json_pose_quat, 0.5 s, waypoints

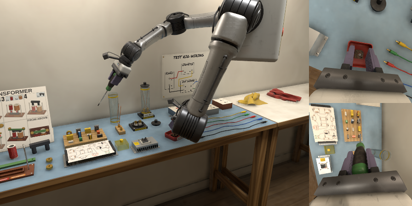R 629 87 1125, 53 23 -82, 77 -54 34, 29. L 337 -11 890, 61 -25 -75, -37 -93 0, 31. Base. Camera -58 1043 1398, 41 -85 -32, -90 -43 -2
{"right": {"position": [0.629, 0.087, 1.125], "rotation": [0.034, 0.826, 0.477, 0.300], "gripper": 0.029}, "left": {"position": [0.337, -0.011, 0.890], "rotation": [0.068, 0.919, -0.177, 0.347], "gripper": 0.031}, "base": [0.000, 0.000, 0.000]}

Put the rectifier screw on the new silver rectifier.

{"right": {"position": [0.629, 0.087, 1.126], "rotation": [0.034, 0.827, 0.477, 0.297], "gripper": 0.000}, "left": {"position": [0.336, -0.012, 0.886], "rotation": [0.068, 0.919, -0.178, 0.347], "gripper": 0.028}}
